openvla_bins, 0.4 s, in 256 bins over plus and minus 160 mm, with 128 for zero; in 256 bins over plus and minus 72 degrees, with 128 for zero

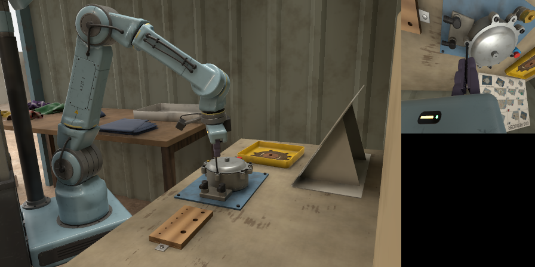R 45 49 895, 10 93 36, -10 -35 93, 3. Base. Camera 405, -4 -97 -24

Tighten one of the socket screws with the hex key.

130 127 133 121 161 142 0 128 128 128
